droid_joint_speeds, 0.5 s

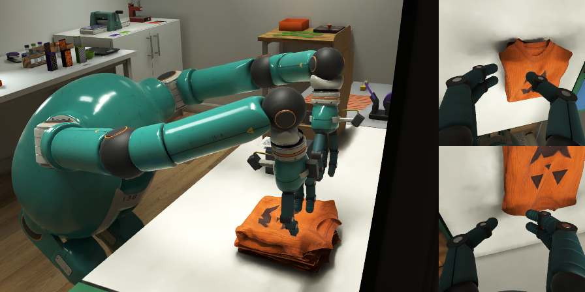R joints 130 54 -66 47 101 -101 -68, 684 -206 922, 4 24 -97, -7 97 24, 46, tips 0 -32 146, 12 30 147, -12 31 146. L joints 137 36 -73 50 -76 92 -40, 661 -2 925, 8 -24 -97, 5 -97 24, 45, tips 0 32 146, 12 -31 147, -12 -30 147. Torso joints 276. Base. Camera 976 -996 1408, -46 80 -38, 87 49 -3

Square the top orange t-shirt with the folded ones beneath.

[0.00, -0.04, -0.02, -0.01, -0.03, -0.01, 0.03, 0.62, 0.000, -0.003, 0.000, 0.000, 0.003, 0.000, 0.000, 0.003, 0.000, -0.08, 0.08, 0.05, 0.08, 0.03, -0.10, 0.03, 0.65, 0.000, 0.000, 0.000, 0.000, 0.002, 0.000, 0.000, 0.000, 0.000, 0.000, 0.000, 0.000, 0.000]
